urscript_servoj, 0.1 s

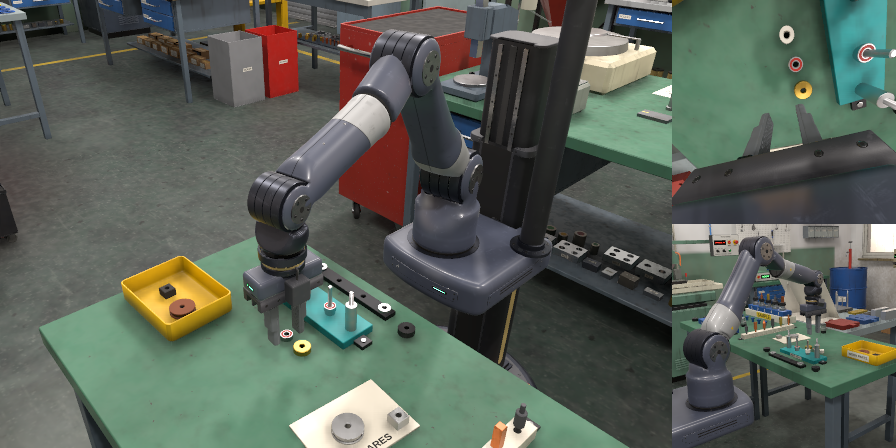R joints -11 44 61 0 74 -76, 600 110 890, 1 0 -100, -100 5 0, 34. Torso joints 397. Base. Camera 999 660 1475, -58 -64 -51, -74 67 1
servoj([-0.2005, 0.7740, 1.0684, 0.0014, 1.2926, -1.3192])
rq_move(175)
set_torso([0.397])
set_base([0.000, 0.000, 0.0000])

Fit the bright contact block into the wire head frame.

servoj([-0.2951, 0.7831, 1.0553, 0.0003, 1.2978, -1.2069])
